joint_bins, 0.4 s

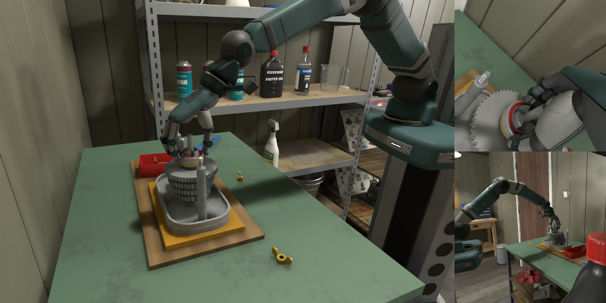R joints -16 42 74 27 0, 730 211 947, 0 0 -100, 96 28 0, 48, tips 15 14 124, 24 78 125, 6 77 125. Torso joints 566. Camera 716 764 1176, -11 -92 -38, -99 12 1

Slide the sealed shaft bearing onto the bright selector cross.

128 123 122 139 128 168 128 121 128 128 135 128 128 136 128 128
